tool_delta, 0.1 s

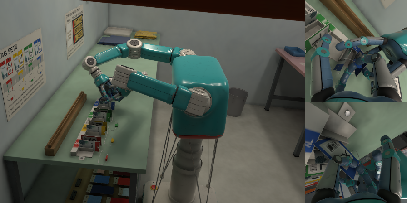R -169 712 1408, 63 73 -26, 75 -66 -4, 0, tips 0 -5 110, 76 0 122, 0 6 110, -75 0 122. L -176 707 1383, -81 57 11, -57 -82 5, 2, tips 0 8 111, 76 0 121, 0 -8 111, -76 0 122. Base. Camera 788, 4 46 89, 100 -8 0

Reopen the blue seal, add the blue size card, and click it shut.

R494501501500500499500t500510492i500500500m500484487r500500500 L495501500500499500498t500488489i501500501m500518483r500500500 B500500500
